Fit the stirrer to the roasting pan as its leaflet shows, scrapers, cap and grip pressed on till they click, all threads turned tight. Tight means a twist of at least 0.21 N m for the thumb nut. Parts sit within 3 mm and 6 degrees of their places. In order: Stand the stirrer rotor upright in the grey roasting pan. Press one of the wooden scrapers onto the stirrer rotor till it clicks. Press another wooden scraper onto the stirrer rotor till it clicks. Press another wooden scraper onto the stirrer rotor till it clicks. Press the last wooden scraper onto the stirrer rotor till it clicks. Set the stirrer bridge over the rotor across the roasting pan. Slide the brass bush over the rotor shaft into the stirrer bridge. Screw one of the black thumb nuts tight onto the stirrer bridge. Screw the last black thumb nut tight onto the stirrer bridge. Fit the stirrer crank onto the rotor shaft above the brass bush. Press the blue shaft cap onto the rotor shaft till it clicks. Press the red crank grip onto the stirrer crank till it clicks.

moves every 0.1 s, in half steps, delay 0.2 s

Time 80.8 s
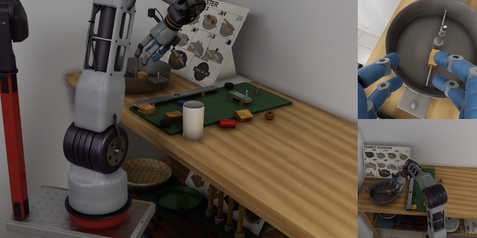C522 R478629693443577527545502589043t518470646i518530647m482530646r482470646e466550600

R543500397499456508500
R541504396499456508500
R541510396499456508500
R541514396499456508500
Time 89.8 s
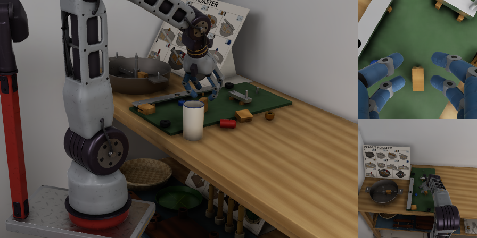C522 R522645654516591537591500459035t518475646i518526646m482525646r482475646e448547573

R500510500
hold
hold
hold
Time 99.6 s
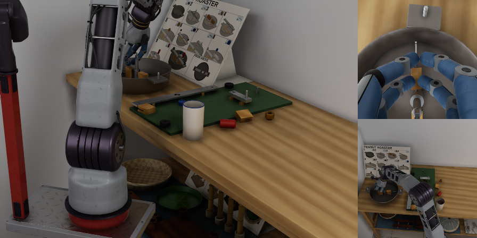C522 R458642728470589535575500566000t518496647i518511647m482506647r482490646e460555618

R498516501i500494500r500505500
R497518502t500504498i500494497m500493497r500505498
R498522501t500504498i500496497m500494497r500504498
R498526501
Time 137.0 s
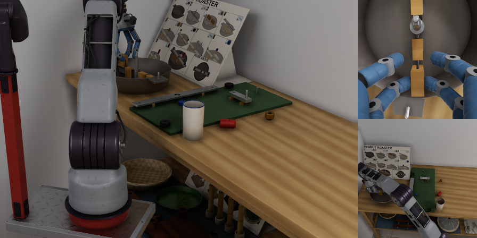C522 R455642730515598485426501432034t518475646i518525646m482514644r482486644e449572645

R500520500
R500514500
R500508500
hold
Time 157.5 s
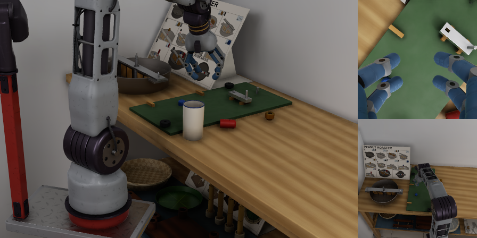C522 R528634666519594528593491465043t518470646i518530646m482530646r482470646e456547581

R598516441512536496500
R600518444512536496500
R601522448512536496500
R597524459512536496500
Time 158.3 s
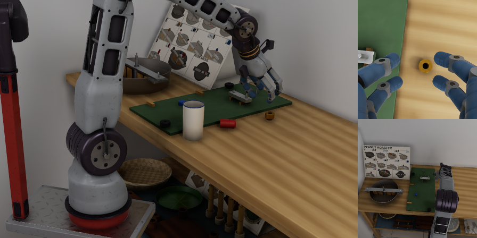C522 R568643646537588530564499424043t518470646i518530646m482530646r482470646e467548585

R512508506
hold
hold
R500504500
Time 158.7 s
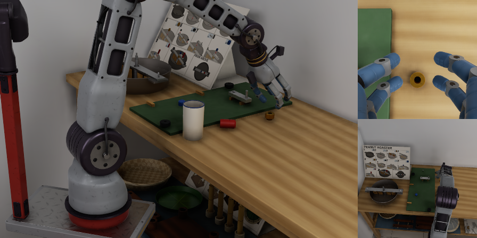C522 R574646647541586529557500418043t518470646i518530646m482530646r482470646e473549588

R497518500t500502500i500498500m500498500r500502500
R497530500498500501500t500507498i500491498m500491498r500509498
R497534500t500501500i500498500m500498500r500502500
R498532501i500501501m500501501r500499501
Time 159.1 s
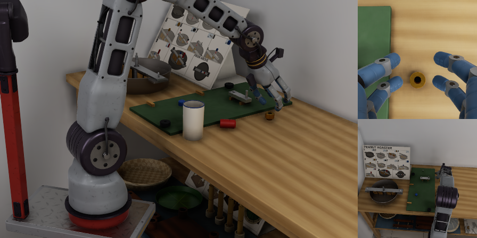C522 R573649647541587529557500418039t518473646i518527646m482527646r482473646e474550589

R500526500r500496501
R500518500
Ri500501500m500501500
R500502500m500501500
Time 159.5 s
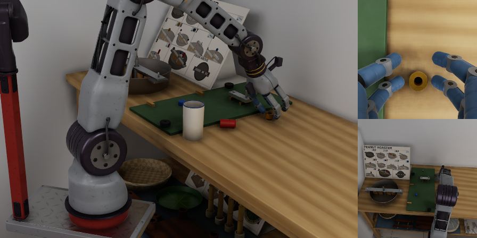C522 R573655647541587528557500418040t518472646i518528647m482528647r482472647e476550590

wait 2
Rm500491502r500509502
Rm500482495r500518495
Rm500482495r500518495
Rm500482493r500518493
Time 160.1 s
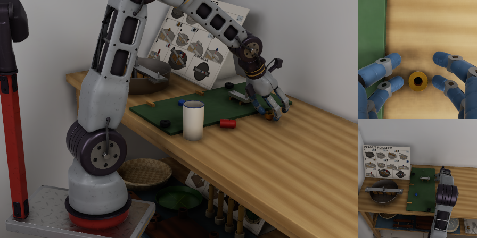C522 R573655647541587528557500418040t518472646i518528647m482525648r482475648e477551590

Rm500482493r500518493
hold
hold
Rr500517493
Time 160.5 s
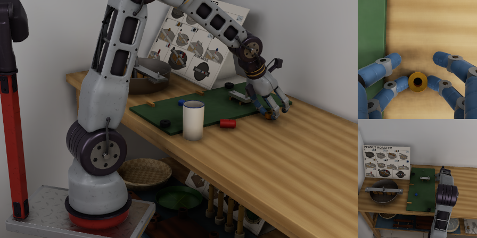C522 R573655647541587528557500418040t518472646i518528647m482519646r482481645e477551590

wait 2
R500490500
R497476502500498500500
R481446512500490500500
R461420525500480500500
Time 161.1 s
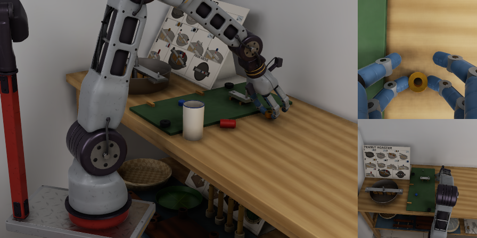C522 R573653647541587529558500418040t518472646i518528647m482519646r482481645e476550589

R441418538500476500500
R426436548501476502500
R418450554501476502500
R415458557500476500500
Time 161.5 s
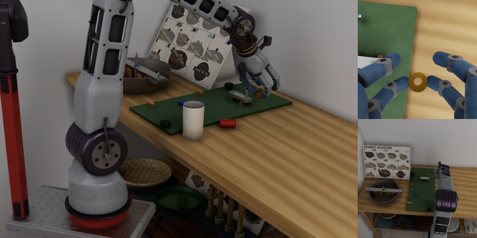C522 R563639654536587534569500427041t518472646i518528647m482519646r482481645e467548586

R412464559500476500500
R410468561501476502500
R410472561501478502500
R410474561501478502500
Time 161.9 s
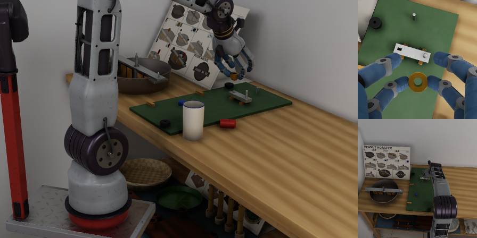C522 R544630666530587540580500441041t518472646i518528647m482519646r482481645e458547581

R409478562501476502500
R409480562500478500500
R406482561500478500500
R406486561501476502500
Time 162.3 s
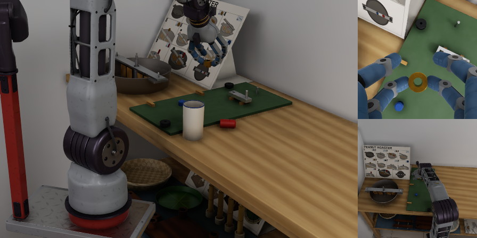C522 R521624681522587545590499457041t518472646i518528647m482519646r482481645e453547578

R409488562501476502500
R407488563500478503500
R407490563500478503500
R408494565501476502500
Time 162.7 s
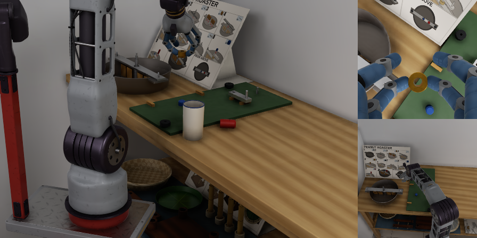C522 R503621693515587548596499471041t518472646i518528647m482519646r482481645e453547579

R407498563501474502500
R409498562501474502500
R416502558501474502500
R426508551501476502500
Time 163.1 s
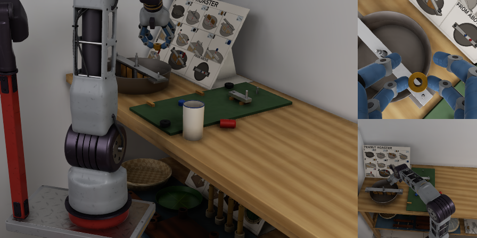C522 R480620708505587550600500490041t518472646i518528647m482519646r482481645e454547587

R446514538501478502500
R464516525501480502500
R484512512
R495504504500496500500
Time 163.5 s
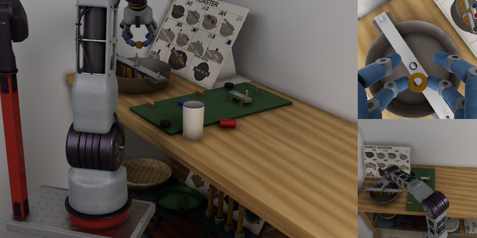C522 R468622716497587550600500506041t518472646i518528647m482519646r482481645e454548592

hold
hold
R498512517502500499500
R495524534503500498500
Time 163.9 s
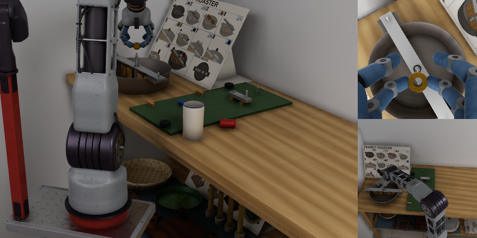C522 R466623717495587550600500509041t518472646i518528647m482519646r482481645e454548594

R497526525
R499522508
R500524500
R500526500
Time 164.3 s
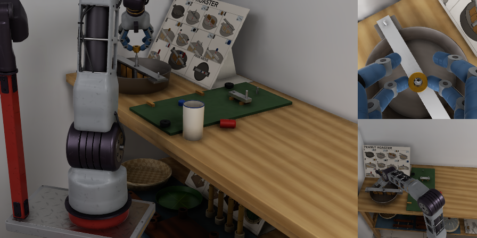C522 R465628722496586551600499509041t518472646i518528647m482519646r482481645e455549599

R500522500
R500520500
R500522500
R500526500
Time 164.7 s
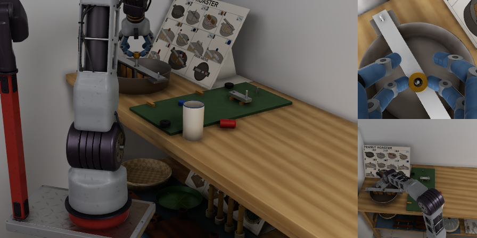C522 R465633722496586551600499509041t518472646i518528647m482519646r482481645e455549600

R498524501
R497518500
R497512500
R498508501
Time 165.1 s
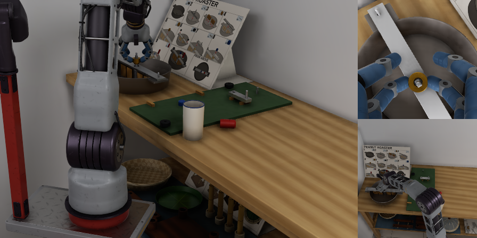C522 R465638722496586551600499509041t518472646i518528647m482519646r482482645e455550602

R500506500
R502506499
hold
hold
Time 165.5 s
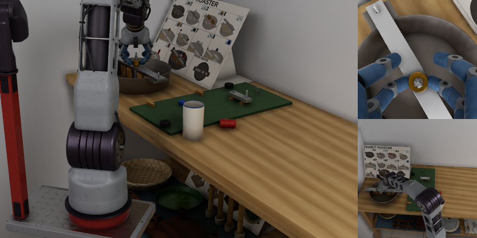C522 R465639722496586551600499509041t518472646i518528647m482519646r482482645e455550603

hold
Rm500512500r500489500
Rm500511499r500490499
Rr500491498
Rm500510500r500490500
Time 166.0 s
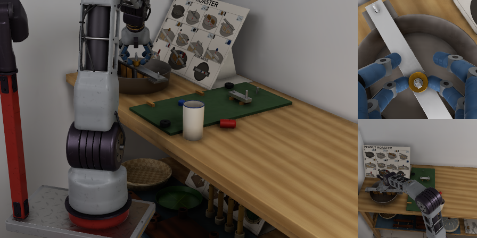C522 R465640722496586551600499509041t518472646i518528647m482525645r482476645e455550603

Rm500504501r500496502
Rm500501502
Rr500501502
Rr500502501
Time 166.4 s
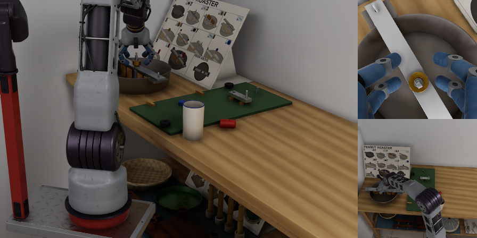C522 R465640722496586551600499509041t518472646i518528647m482533646r482469645e455550603

Rm500499500
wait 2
Rm500489501r500510502
Rm500482495r500518495
Rm500482495r500518495
Rm500482494r500518494
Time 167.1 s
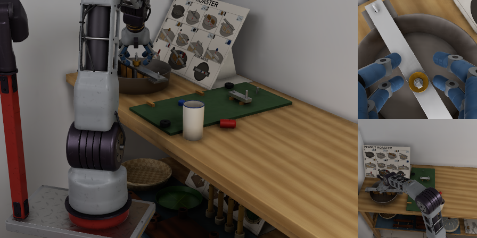C522 R465640722496586551600499509041t518472646i518528647m482523647r482479647e455550603

Rm500483493r500517493
Rm500483493r500517493
hold
hold
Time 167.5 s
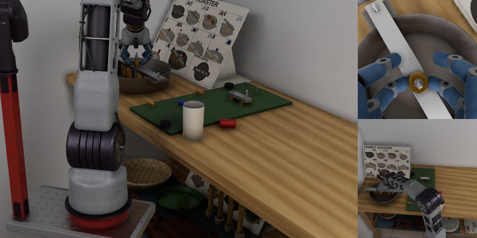C522 R465640722496586551600499509041t518472646i518528647m482520645r482482645e455550603

hold
R498502501
R500502503
R500502503
R498502501
R498502501
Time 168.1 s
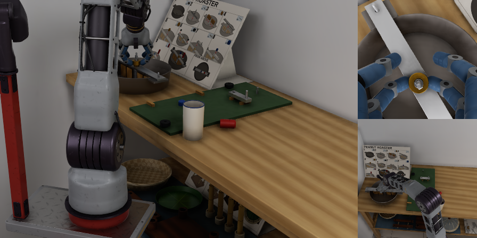C522 R465640722496586551600499509041t518472646i518528647m482520645r482482645e455550603

R498502501
R500504500
R500506500
hold
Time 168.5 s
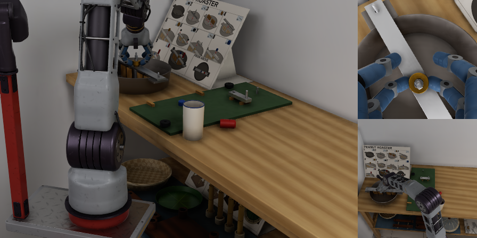C522 R465640723496586551600499509041t518472646i518528647m482520645r482483645e455550603

R500508500
hold
hold
R500504500
R500502500
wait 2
Rm500512500r500490500
Rm500511499r500491498
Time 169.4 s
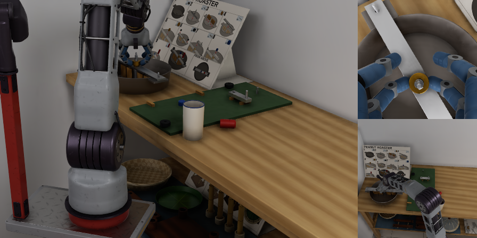C522 R465640723496586551600499509041t518472646i518528647m482521645r482483644e455550603

Rr500492498
Rm500509500r500488500
Rm500503502r500494503
Rm500500502r500498503
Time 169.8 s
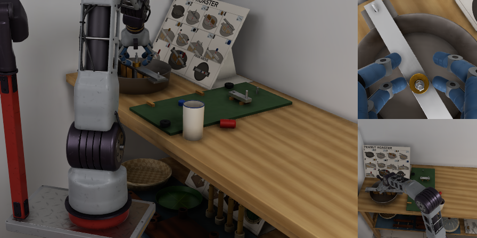C522 R465641723496586551600499509041t518472646i518528647m482531644r482475642e455550604

Rm500498502r500502503
Rm500498501
hold
hold
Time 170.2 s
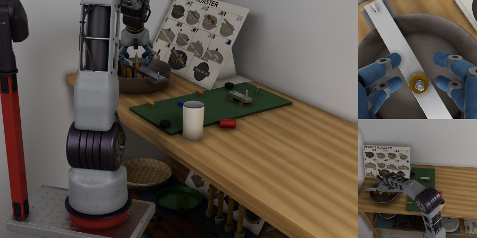C522 R465641723496586551600499509041t518472646i518528647m482532646r482471646e455550604

R500490497m500499500
R501480492m500497500
R502468489
R502460483499498498500
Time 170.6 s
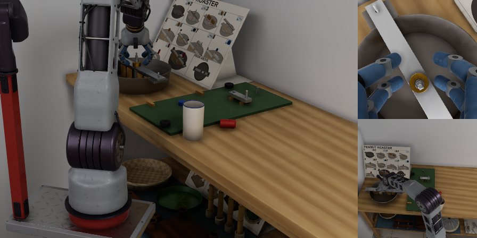C522 R465638722496586551600499509041t518472646i518528647m482531646r482472647e455550602

R509458463494488489500
R517460439489476478500
R526470418485470474500
R531486401482468473500
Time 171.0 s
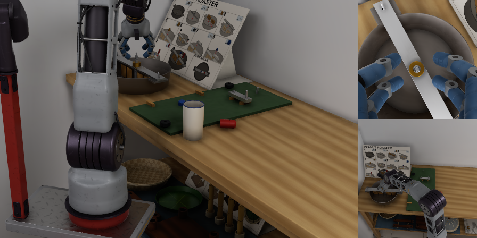C522 R467630714499588547598491519041t518472646i518528647m482529646r482472647e454548593

R533496395482468476500
R535500393481468479500
R535504393481470482500
R535506393481472485500
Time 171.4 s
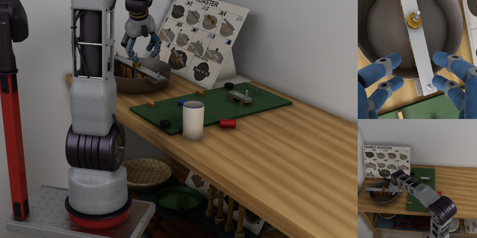C522 R473628694504592538589479540041t518472646i518528647m482529646r482472647e452547582

R535508393479472486500
R533512392480470487500
R535516393482470489500
R535518393480470490500
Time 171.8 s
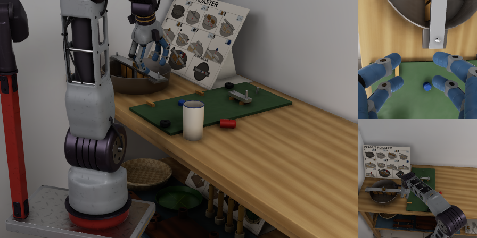C522 R482629667507596526573477564041t518472646i518528647m482529646r482472647e447547564

R535520393478470491500
R533524395480470493500
R534530396479468496500
R534536399478468497500
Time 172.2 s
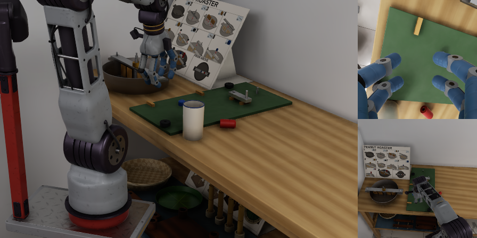C522 R490634644508599515555483582041t518472646i518528647m482529646r482472647e439550554

R528542411479470499500
R524546426482472499500
R517546452484476499500
R509540476488482501500
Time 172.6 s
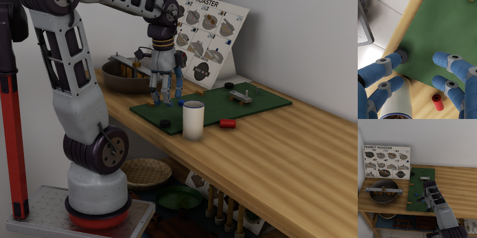C522 R496642624507600503534495594041t518472646i518528647m482529646r482472647e432551554

R504524489
R502508496497498500500
hold
hold
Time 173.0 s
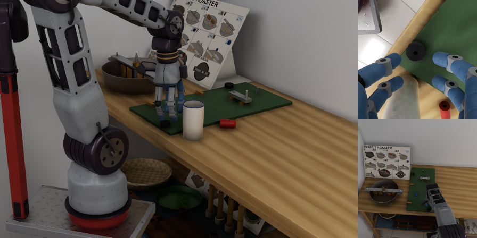C522 R497648621506600499526500597041t518472646i518528647m482529646r482472647e433550557

R503506500
R504514499
R503522498499500498500
R502528499
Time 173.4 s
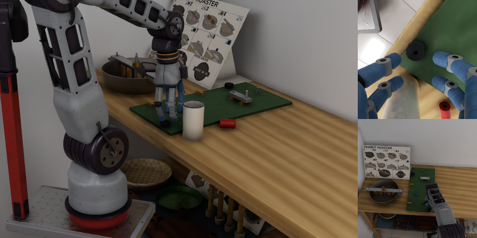C522 R497649621506600498526500597041t518472646i518528647m482529646r482472647e434550558

R500526500
R498518501
R500508500
hold
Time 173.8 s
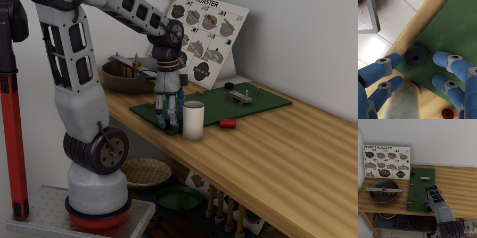C522 R498654620507600498526500597041t518472646i518528647m482529646r482472647e436549559

R500500500
hold
Rt500501500i500498500m500499500r500502500
Rt500505500i500494500m500495500r500505500
Rt500508500i500491500m500492500r500508500
Rt500505500i500495500m500490500r500505500
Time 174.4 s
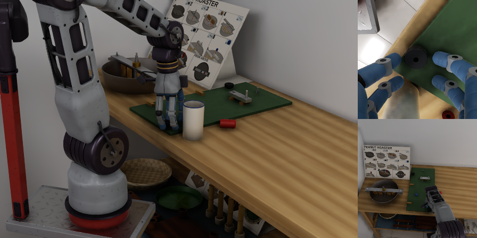C522 R498655620507600498526500597039t518472646i518528647m482528646r482473647e436549559

Rt500505500i500495500m500496500r500505500
Rt501500500i500499500m500496500r500504500
Rt500512496i500481493m500484494r500517494
Rt500524489i500465482m500468483r500533483
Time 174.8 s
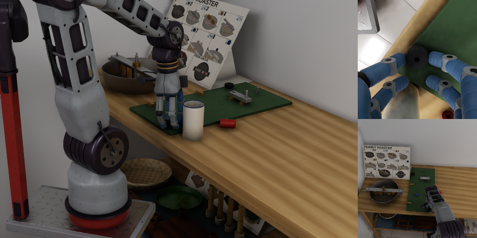C522 R498655620507600498526500597027t518479647i518522647m482520646r482480647e436549559

R500498500t500531484i500458475m500463477r500537477
R500488500t500528486i500463479m500479487r500522486
R496472501500492500500t500526488i500464482m500481490r500519490
R476440505500462500500t500524490i500466484m500483492r500517492
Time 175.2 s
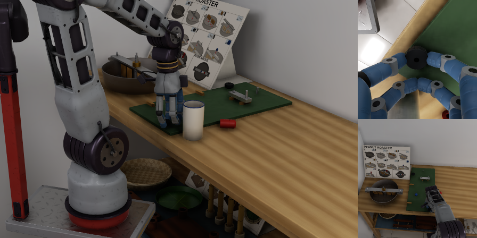C522 R498653620507600498526500597022t519481646i518519646m482505640r482495640e435549559

R456414515500430500500t500523490i500468484m500484492r500516492
R448414534498412501500t500521491i500469485m500486493r500515492
R447430553498406501500t500519493i500471488m500488495r500512494
R448444567498404501500t500517494i500473489m500490496r500510495
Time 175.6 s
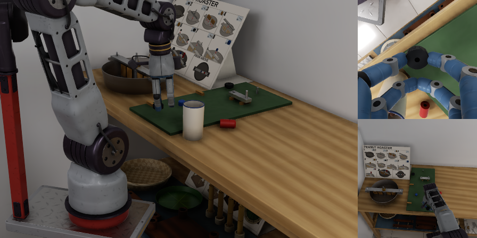C522 R490638624507600501481500598022t519481646i518519646m482505641r482495642e431552549

R448454574500404500500t500516494i500475490m500491496r500509496
R454462582500404500500t500515494i500478491m500494497r500506497
R460468586498404501500t500514495i500481493m500496498r500504498
R463476591498404501500t500512496i501483494m500498499r500502499
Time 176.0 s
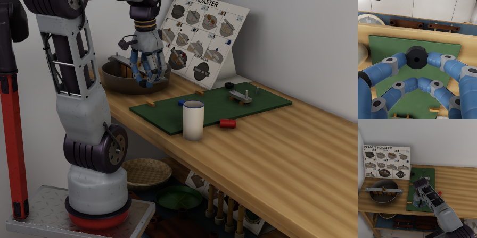C522 R480628638506600505427501568023t519480646i518519646m482506642r482494642e438551548

R470480593500404500500t500511496i501484494m500499499r500501499
R478484597500404500500i501484495m500499500r500501500
R486490601501404502500t500511497i501485495
R499498604501404502500t500511496
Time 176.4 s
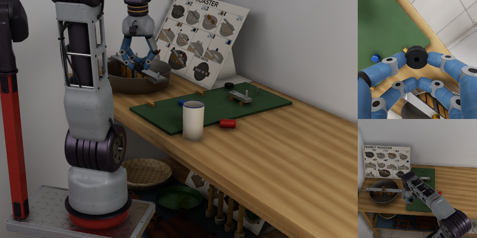C522 R472622660500600506400501492023t519480646i518519647m482507642r482493642e448547565

R514502605500406500500i501484494
R531508597502416499500t500510497i501486495m500501500r500500499
R543514583502430499500t500509497i501487496m500502500r500499500
R544514562502452499500t500508497i501488496r500498500
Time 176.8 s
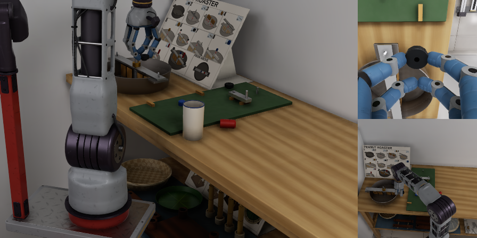C522 R474622683495600504428499430024t519480647i518520647m482507643r482493643e454547589

R537512539500472500500i501488496r500498501
R521506517500486500500t500510497i501486496m500499500r500501500
Rt500512496i501484494m500497499r500504499
R500498500502500499500t500513496i501482494m500495499r500505498
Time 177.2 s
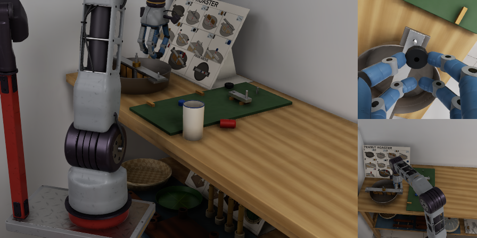C522 R482625692494600503448499415024t519480647i518520647m482509643r482491643e458549599

Rt500512496i501483494m500497499
R500502500t500510497i501485495m500499500r500500499
R499514498501500502500t500509497i501487495m500502500r500498500
R497528500t500507497i501489496m500503501r500497501
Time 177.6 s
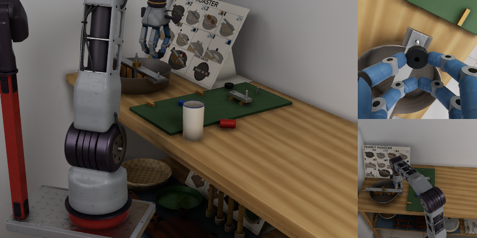C522 R482625692494600503448500414023t519480647i518520647m482507643r482493642e459550600

R498536501t500507498i501490497m500504502r500497502
R500538500t500509497i501488496m500501501r500499501
R500534500t500512496i501484494m500496498r500504498
R500528500i501484495
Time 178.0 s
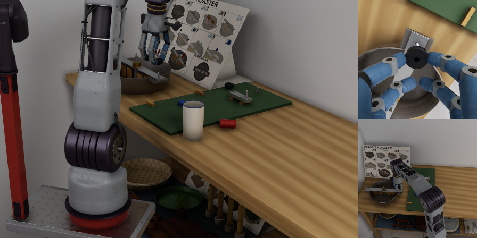C522 R482632692493600504448500414024t519480647i518520647m482510644r482490644e459550601

R500522500t500511497i501485495r500503499
R501516502t500510496i502486495m500499500r500501500
R500514500i502486495m500501500r500500501
R500512500t500509497i502487496m500501501r500499501
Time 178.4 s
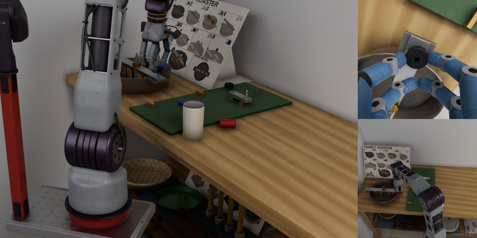C522 R482637693493600504448500414024t519480647i518520647m482507642r482493642e459550602

R500512500i502488496m500502500
R500514500i502486496m500500501
Ri502487496
Ri502487496
